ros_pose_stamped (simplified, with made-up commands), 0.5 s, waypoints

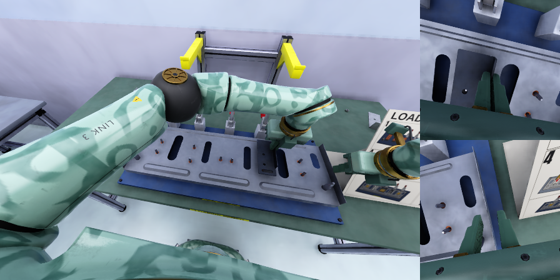R 420 -354 121, 34 -1 -94, 0 -100 1, 24. L 484 -161 109, 17 1 -99, 1 -100 -1, 2. Base. Head 10 52. Camera 163 13 512, 61 11 -79, 17 -98 0
right_pose: {position: {x: 0.4201, y: -0.3536, z: 0.1208}, orientation: {x: 0.985, y: -0.002, z: 0.174, w: 0.004}}
right_gripper: {position: 0.0238}
left_pose: {position: {x: 0.4835, y: -0.1608, z: 0.1089}, orientation: {x: -0.996, y: -0.002, z: -0.085, w: 0.004}}
left_gripper: {position: 0.0024}
base: {forward: 0.0000, left: 0.0000, turn_left: 0.000}
head: {pan: 0.175, tilt: 0.907}

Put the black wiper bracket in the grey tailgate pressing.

right_pose: {position: {x: 0.4202, y: -0.3528, z: 0.1213}, orientation: {x: 0.985, y: -0.002, z: 0.171, w: 0.001}}
left_pose: {position: {x: 0.4835, y: -0.1608, z: 0.0889}, orientation: {x: -0.996, y: -0.002, z: -0.085, w: 0.005}}
left_gripper: {position: 0.0000}
base: {forward: -0.0002, left: 0.0003, turn_left: 0.000}
